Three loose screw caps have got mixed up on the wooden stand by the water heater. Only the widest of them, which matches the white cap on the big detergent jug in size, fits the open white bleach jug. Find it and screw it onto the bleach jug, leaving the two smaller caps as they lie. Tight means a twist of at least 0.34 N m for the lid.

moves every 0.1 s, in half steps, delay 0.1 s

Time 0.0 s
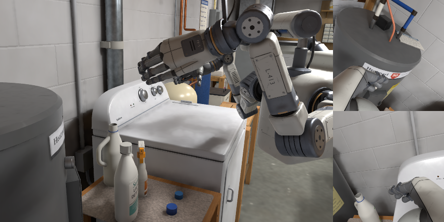C516 R525557559455560434414491550096t515488623i521606624m504606625r487607622l472604602e600591573 L500520413474546585592486535096t515512623i521394624m504394625r487393622l472396602e570553387

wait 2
Ri501500500r500489501l500498501
Ri502500500m501500500r500458494l502476507
Ri502500500m502500500r502437467l506446496
Rm502500500r503450448l507439468
Rl505462455
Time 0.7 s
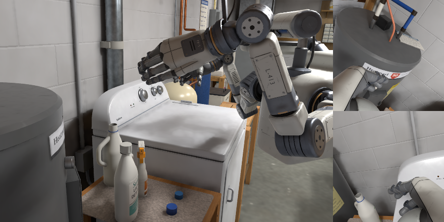C516 R525557559455560434414491550096t515488623i523605624m505606625r488562613l474576609e600591573 L500520413474546585592486535096t515512623i521394624m504394625r487393622l472396602e570553387

Rl501489465
Rl500501487
Rr500501495l501500495
Rl501501496
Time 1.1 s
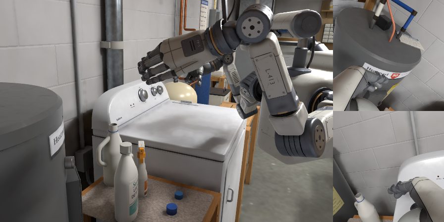C516 R525557559455560434414491550096t515488623i523606624m506606625r490539570l478538563e600591573 L500520413474546585592486535096t515512623i521394624m504394625r487393622l472396602e570553387

R498502499r500500498l501500498
R495504496498500499500r500500499l500501499
R490508493495498496500
R486512492495498496500e488506499
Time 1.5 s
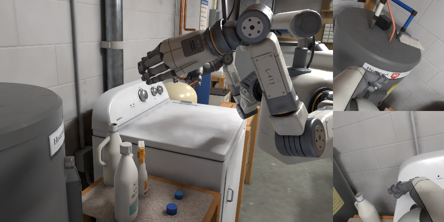C516 R525558559455560433414492550096t515488623i523606624m506606625r490540567l479538560e600591572 L500520413474546585592486535096t515512623i521394624m504394625r487393622l472396602e570553387

R483514490494498495500e482508497
R481516486493498492500e481508498
R479518482493498492500e482508497
R476522479493498492500e481510496
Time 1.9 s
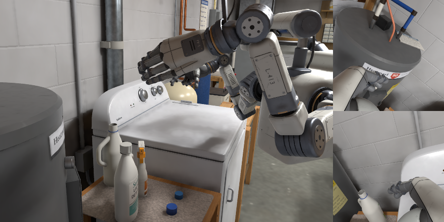C516 R521561556459558430413498549096t515488623i523606624m506606625r490540566l479539560e597592572 L500520413474546585592486535096t515512623i521394624m504394625r487393622l472396602e570553387

R474522475492498491500e478510496
R470524470490496490500e475510496
R468526466490496490500e474510495
R469528462491496488500e470510493
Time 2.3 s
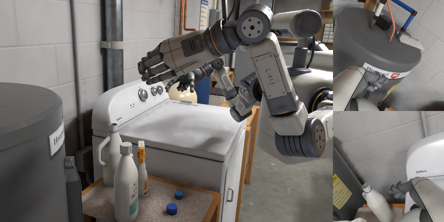C516 R515566549466556424412508546096t515488623i523606624m506606625r490540566l479539560e590595571 L500520413474546585592486536096t515512623i521394624m504394625r487393622l472396602e570553387

R468528456491496488500e468510493
R466530452492494487500e466510492
R467530448492494487500e464508491
R468528443495494486500e462506491
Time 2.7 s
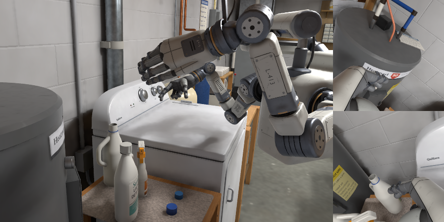C516 R508573539474554420411519541096t515488623i523606624m506606625r490540566l479539560e583597569 L500520413474546585592486536096t515512623i521394624m504394625r487393622l472396602e570553387

R471528438497494488500e460506490
R474528435497494488500e461506488
R476528432498494486500e460504487
R477526430501496488500e458500489
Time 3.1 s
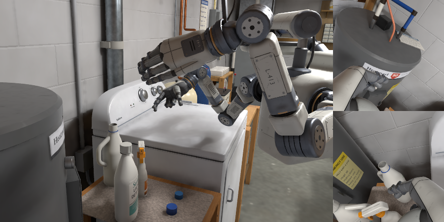C516 R502579525484554417412529536096t515488623i523606624m506606625r490540566l479539560e574598567 L500520413474546585592486536096t515512623i521394624m504394625r487393622l472396602e570553387

R481526428504496488500e458498489
R486526429504494488500e458498486
R488526429504494491500e458496486
R491528428508494493500e460496487
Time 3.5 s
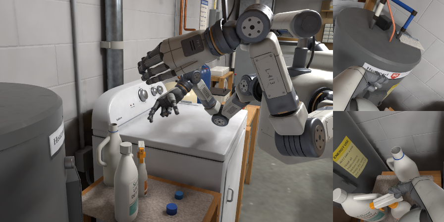C516 R499584509492557418413536534096t515488623i523606624m506606625r490540566l479539560e565598564 L500520413474546585592486536096t515512623i521394624m504394625r487393622l472396602e570553387

R497526430510496493500e460492487
R500526433510496493500e462490487
R502526437511496496500e464488488
R503526442511498498500e466488489
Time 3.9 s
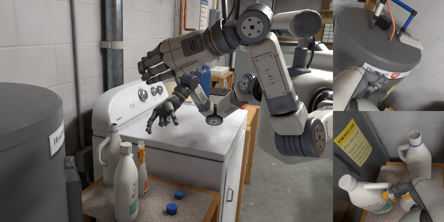C516 R498590496497563422414538534096t515488623i523606624m506606625r490540566l479539560e558596562 L500520413474546585592486535096t515512623i521394624m504394625r487393622l472396602e570553387

R507526448513498500500e466486489
R508526453513498500500e468486489
R510526457513498502500e470484490
R510528460515500504500e470484490
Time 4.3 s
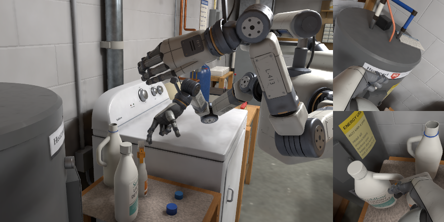C516 R500596485498570428413535536096t515488623i523606624m506606625r490540566l479539560e551593559 L500520413474546585592486536096t515512623i521394624m504394625r487393622l472396602e570553387

R510528467514500505500e473482492
R510526473514500505500e476480495
R511526478512500507500e478480493
R510526483512500507500e478480496
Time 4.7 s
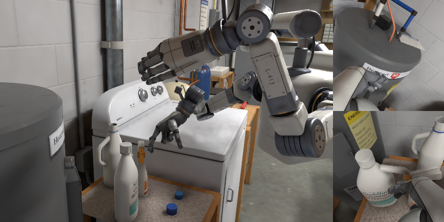C516 R502602477495578437412526540096t515488623i523606624m506606625r490540566l479539560e544588557 L500520413474546585592486535096t515512623i521394624m504394625r487393622l472396602e570553387

R508524486512500507500e479482494
R507522490510502507500e482480494
R508522493510502507500e484480498
R507522498510500507500e487482500
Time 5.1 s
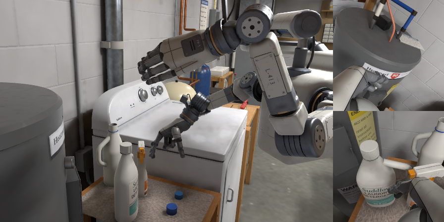C516 R503608475489582444411518542096t515488623i523606624m506606625r490540566l479539560e540584556 L500520413474546585592486535096t515512623i521394624m504394625r487393622l472396602e570553387

R506520499510500507500e487482498
R504518501510500507500e488484499
R503516502507502508500e490486500
R504516505505502506500e492486501
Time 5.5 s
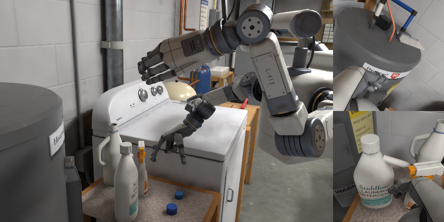C516 R504612475484585450410509544096t515488623i523606624m506606625r490540566l479539560e537581555 L500520413474546585592486535096t515512623i521394624m504394625r487393622l472396602e570553387

R504512505505500506500e493488500
R504510505506500505500e493488500
R502510504505500504500e494490498
R501508506504500505500e496490499
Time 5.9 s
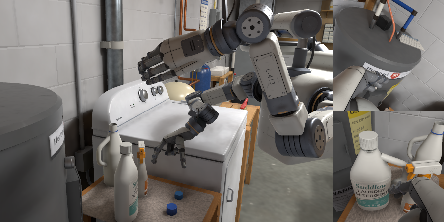C516 R505614476480586453410504544096t515488623i523606624m506606625r490540566l479539560e536579555 L500520413474546585592486535096t515512623i521394624m504394625r487393622l472396602e570553387

R501506506e499494502
R500506503502500501500e498496499
R502504501502500501500e497496498
hold
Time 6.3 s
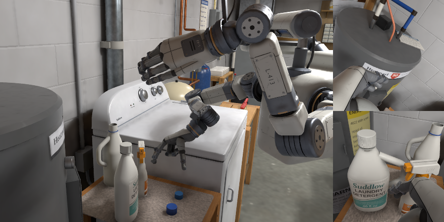C516 R505616477478587455410501545096t515488623i523606624m506606625r490540566l479539560e536577556 L500520413474546585592486535096t515512623i521394624m504394625r487393622l472396602e570553387

hold
hold
R508526506t500511501i500485501m500488500
R518554513
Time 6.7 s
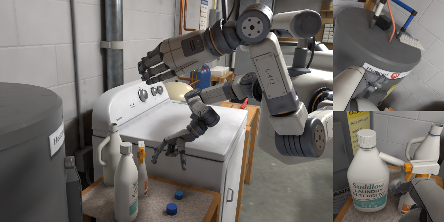C516 R505618478478587455410500544096t515490624i523601625m506603625r490540566l479539560e536577556 L500520413474546585592486535096t515512623i521394624m504394625r487393622l472396602e570553387

R526574522500502500500t500514501i500488500m500488500
R531580526t500512500m500488500
R529582522t500505500i501495500m500494500e524520511
R524580515t500504500i501495500m500495500e518520503
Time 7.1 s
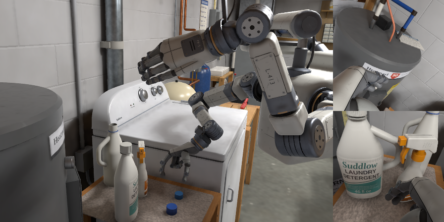C516 R511633482477587455411500545069t515505625i523589625m506588625r490540566l479539560e540582559 L500520413474546585592486535096t515512623i521394624m504394625r487393622l472396602e570553387

R513570502t500505500i500497500l500500499
R503552492t501520499i499492500m500490499r500500498l500500498
R498530493t500505500i500496500m500497500r500500499l500500499
Rt500496500i500501500m500501500r500500501l500500501
